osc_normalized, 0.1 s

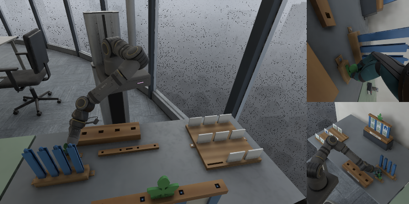R 429 -337 41, -15 -51 -84, 96 -28 0, 4, tips 13 29 105, 18 45 106, 4 46 105. Base. Camera 999 -217 625, -73 38 -57, 45 90 2

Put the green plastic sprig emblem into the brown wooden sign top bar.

[-0.003, -0.003, 0.006, 0.000, 0.000, 0.000, 1.00, 0.000, 0.027, -0.011, -0.005, -0.025, -0.007, 0.000, 0.023, -0.006, 0.000, 0.000, 0.000]
